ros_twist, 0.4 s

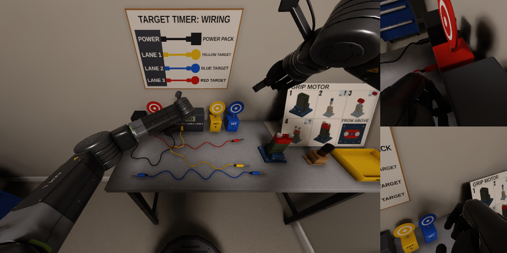R 484 -211 332, 40 39 -83, 70 -71 0, 15, tips 17 26 106, 17 68 107, 6 44 74, -10 40 66, -21 39 59. L 610 88 31, 40 -20 -89, 5 -97 24, 1, tips 15 -35 105, 18 -57 108, 6 -45 63, -10 -43 56, -22 -41 51. Base. Head 0 38. Camera 112 -1 504, 74 0 -67, 0 -100 0

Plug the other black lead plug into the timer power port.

right_twist: {linear: {x: 0.000, y: 0.000, z: 0.000}, angular: {x: 0.00, y: 0.00, z: 0.00}}
right_gripper: {position: 0.015}
right_thumb: {thumb_x: 0.000, thumb_y: 0.000, thumb_z: 0.000}
right_index: {index_x: 0.000, index_y: 0.000, index_z: 0.000}
right_middle: {middle_x: 0.000, middle_y: 0.000, middle_z: 0.000}
right_ring: {ring_x: 0.000, ring_y: 0.000, ring_z: 0.000}
right_little: {little_x: 0.000, little_y: 0.000, little_z: 0.000}
left_twist: {linear: {x: -0.010, y: -0.001, z: -0.001}, angular: {x: 0.00, y: 0.00, z: 0.00}}
left_gripper: {position: 0.000}
left_thumb: {thumb_x: -0.007, thumb_y: 0.023, thumb_z: 0.018}
left_index: {index_x: -0.007, index_y: -0.023, index_z: 0.023}
left_middle: {middle_x: 0.000, middle_y: 0.000, middle_z: 0.000}
left_ring: {ring_x: 0.000, ring_y: 0.000, ring_z: 0.000}
left_little: {little_x: 0.000, little_y: 0.000, little_z: 0.000}
cmd_vel: {linear: {x: 0.000, y: 0.000}, angular: {z: 0.000}}
head: {pan: 0.00, tilt: 0.00}
